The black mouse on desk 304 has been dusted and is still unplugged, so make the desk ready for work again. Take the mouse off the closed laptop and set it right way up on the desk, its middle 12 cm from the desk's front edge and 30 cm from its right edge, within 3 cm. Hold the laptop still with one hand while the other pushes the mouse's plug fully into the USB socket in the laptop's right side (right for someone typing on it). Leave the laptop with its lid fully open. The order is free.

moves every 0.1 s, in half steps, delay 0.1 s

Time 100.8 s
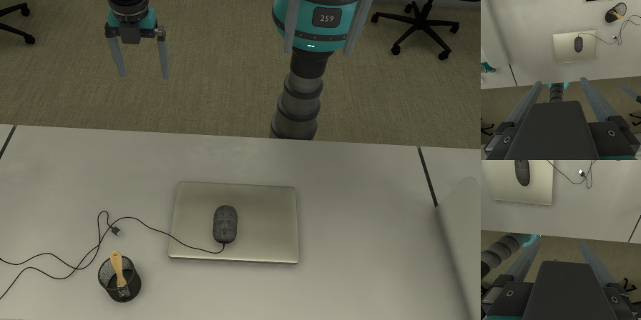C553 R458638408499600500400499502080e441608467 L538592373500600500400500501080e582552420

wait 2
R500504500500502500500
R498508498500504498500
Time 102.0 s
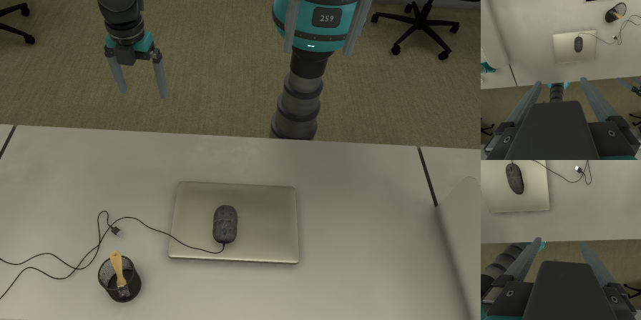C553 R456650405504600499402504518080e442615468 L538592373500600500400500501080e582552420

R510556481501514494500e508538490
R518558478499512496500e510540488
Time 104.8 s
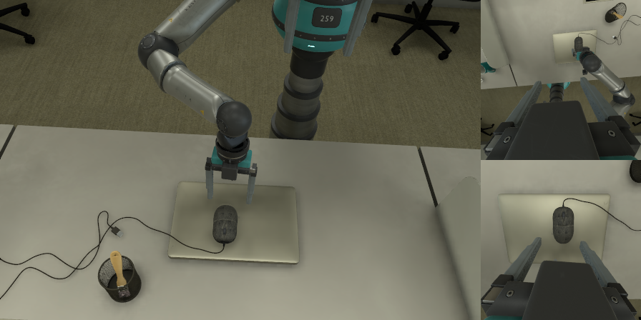C553 R504694366498598483401500512080e463639428 L538592373500600500400500501080e582552420

R490556482500486500500
R490562484500488500500
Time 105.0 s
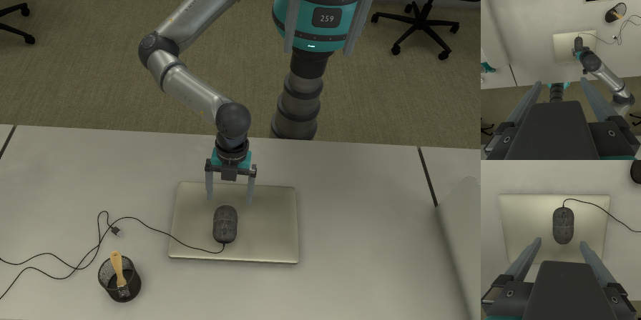C553 R504696365498599483401500510080e463639428 L538592374500600500400500501080e582552420

R493554487
R498548490498498498500
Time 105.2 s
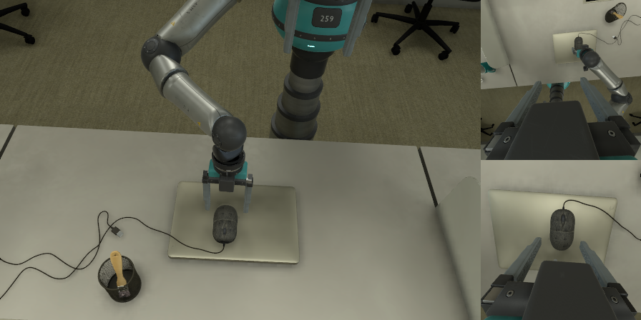C553 R503703363499599483400500505080e464641428 L538592373500600500400500501080e582552420

R500542492
R499526494
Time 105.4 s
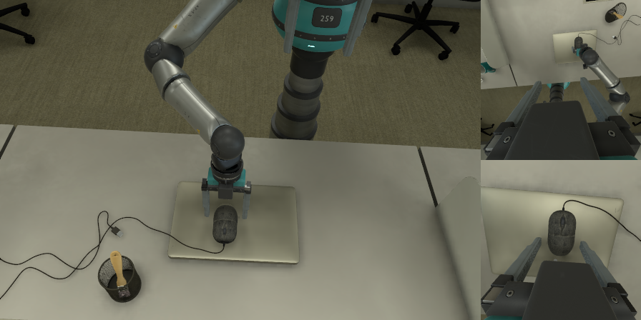C553 R502707362499599483400500505080e466643428 L538592373500600500400500501080e582552420

hold
hold
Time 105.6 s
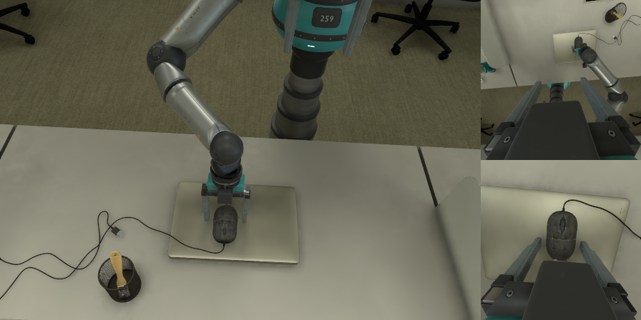C553 R502712361500598483400500504080e467645428 L538592373500600500400500501080e582552420

hold
R500500500500500500496
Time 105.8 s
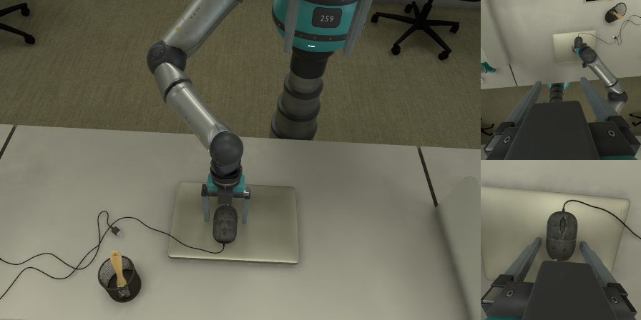C553 R502712361500598482400500504080e467645428 L538592373500600500400500501080e582552420

hold
R500500500500500500496
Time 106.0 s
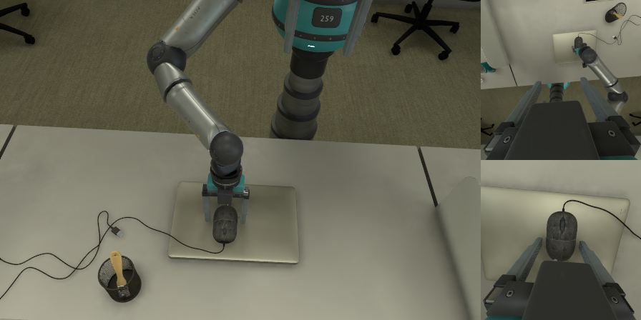C553 R502712361500598482400500504076e467645428 L538592373500600500400500501080e582552420

hold
R500500500500500500496
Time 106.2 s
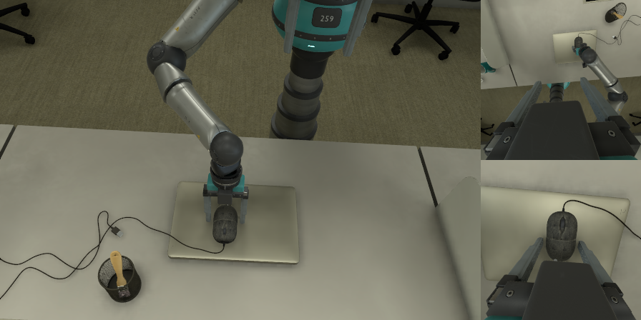C553 R502712361500598482400500504072e467645428 L538592373500600500400500501080e582552420

hold
R500500500500500500496
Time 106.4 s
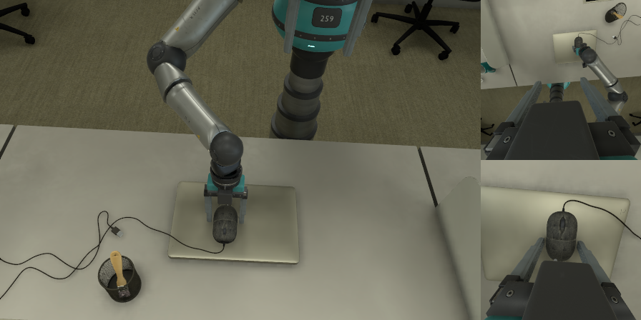C553 R502712361500598482400500504068e467645428 L538592373500600500400500501080e582552420

hold
R500498500500500500496
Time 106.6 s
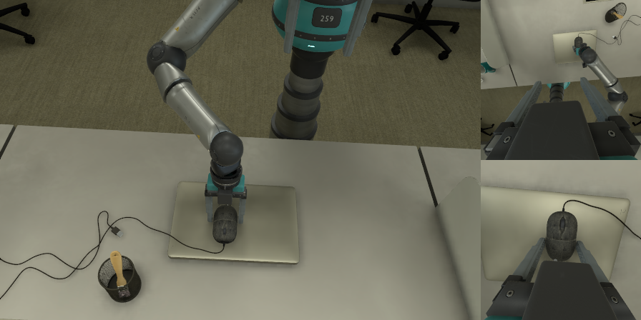C553 R502712361500598482400500504064e467645428 L538592373500600500400500501080e582552420

hold
R500500500500500500496
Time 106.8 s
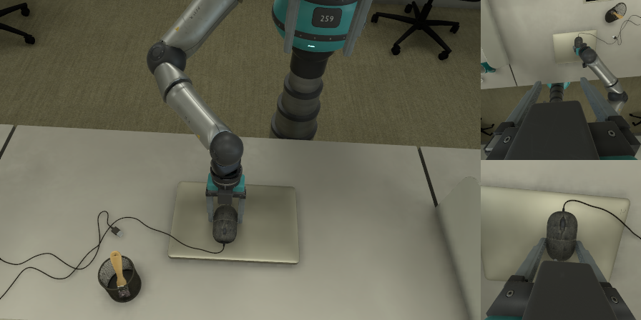C553 R502712361500598482400500504060e467645428 L538592373500600500400500501080e582552420

hold
R500500500500500500496
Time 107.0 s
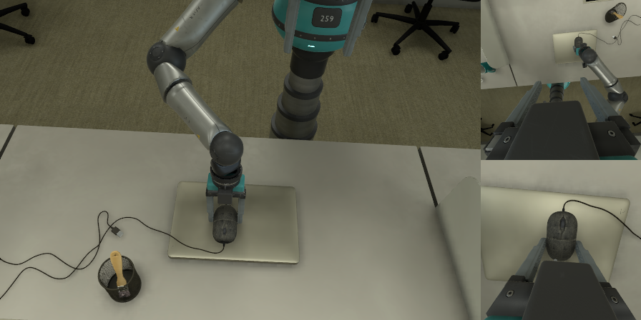C553 R502712361500598482400500504059e467645428 L538592373500600500400500501080e582552420

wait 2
R484468510
R463440520
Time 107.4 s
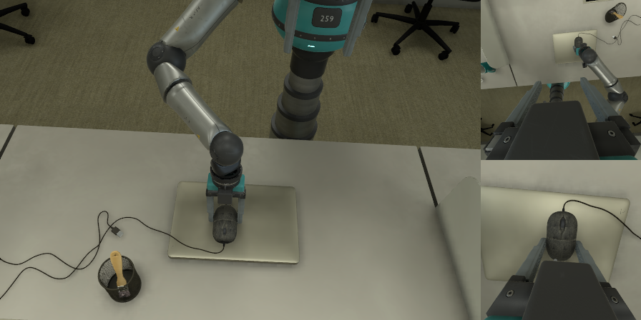C553 R502711362500598483400500504059e467645428 L538592373500600500400500501080e582552420

R438450534
R418476546
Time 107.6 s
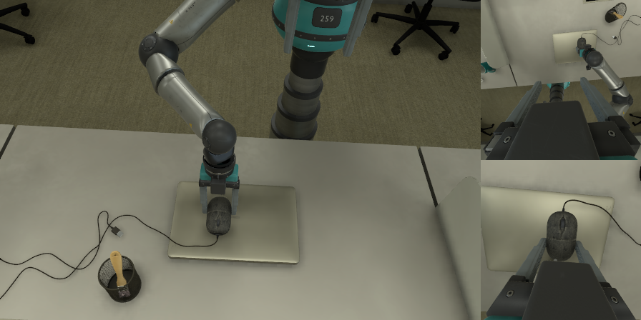C553 R498705364499598482400500504059e462641431 L538592373500600500400500501080e582552420

R410492555
R407498553
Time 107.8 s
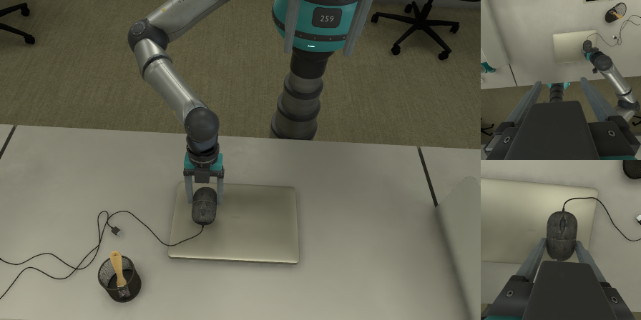C553 R487702370499598482400500504059e456637437 L538592373500600500400500501080e582552420

R409502553
R409502553
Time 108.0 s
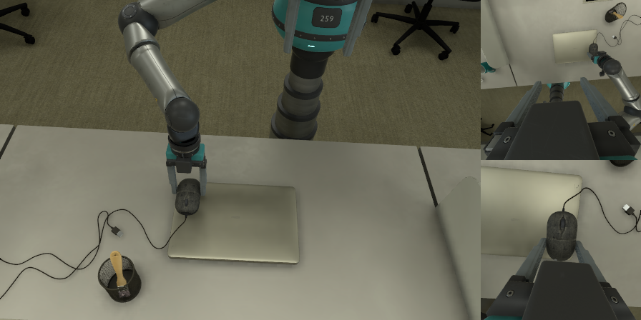C553 R479702375499598482400500504059e450632445 L538592373500600500400500501080e582552420

R407500553
R407500553
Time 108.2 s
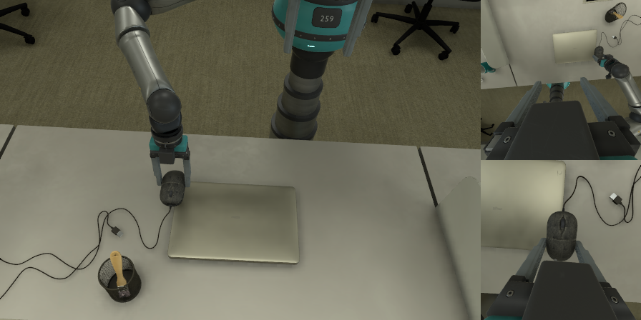C553 R467702382500598482400500504059e446626452 L538592373500600500400500501080e582552420

R409502553
R409502553
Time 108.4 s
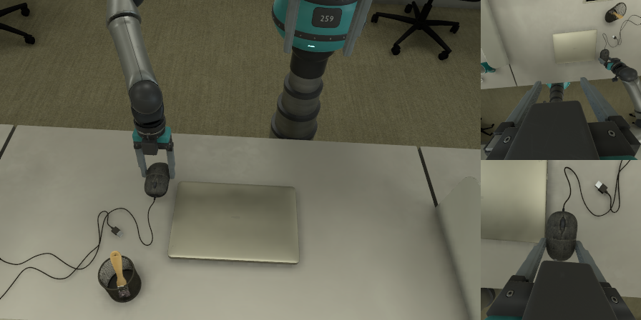C553 R459702387500598482400500504059e443618458 L538592373500600500400500501080e582552420

R407502553
R407502553500498502500
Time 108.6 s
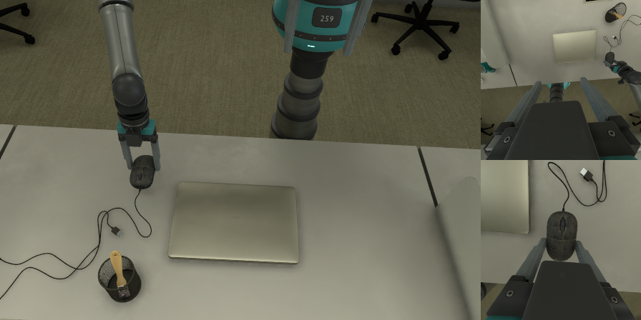C553 R446703394500598482400500504059e442612462 L538592373500600500400500501080e582552420

R407506553
R409512553
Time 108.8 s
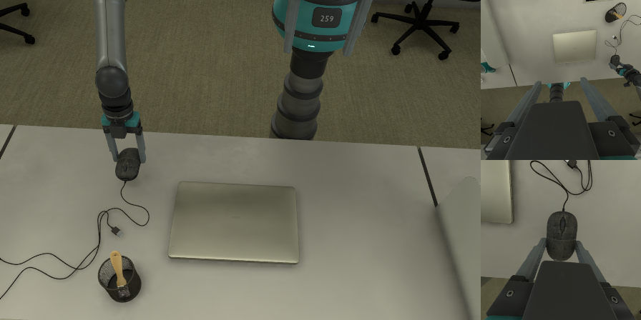C553 R436703400499598482400500503059e441606465 L538592373500600500400500501080e582552420

R425532543
R446554532
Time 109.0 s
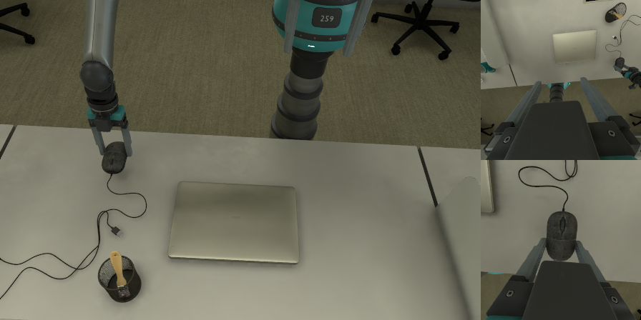C553 R426705406499598482400500503059e441603466 L538592373500600500400500501080e582552420

R469558519
R486550509
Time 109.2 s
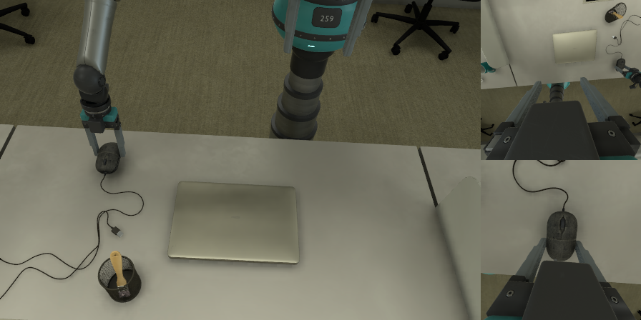C553 R421712409500598483400500503059e441606465 L538592373500600500400500501080e582552420

R495528503
hold
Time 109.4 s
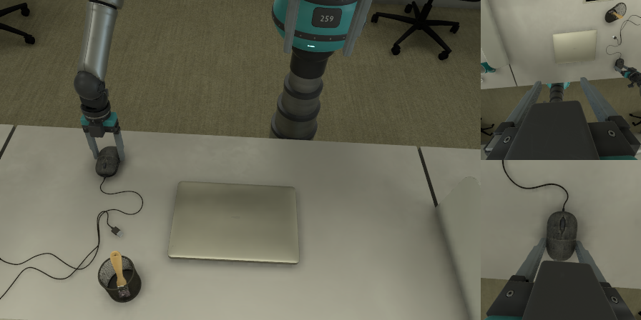C553 R420716409499598483400500502059e441611464 L538592373500600500400500501080e582552420

hold
R500502502
R500502502500500500521
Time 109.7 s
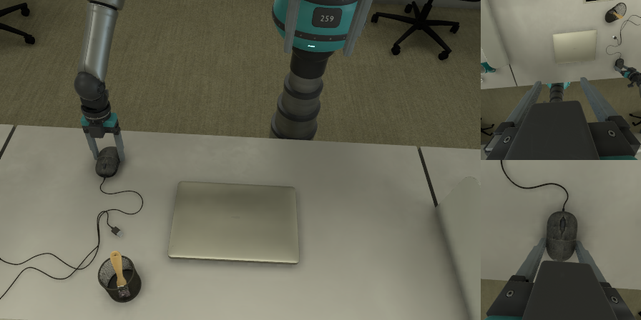C553 R420716409499598482400500502059e442611464 L538592373500600500400500501080e582552420

hold
hold
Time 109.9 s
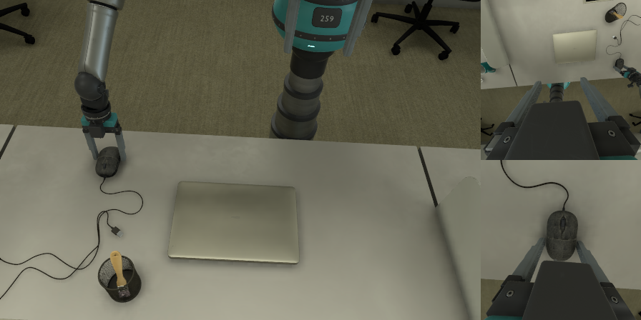C553 R420717409499598482400500502065e442611464 L538592373500600500400500501080e582552420

hold
hold
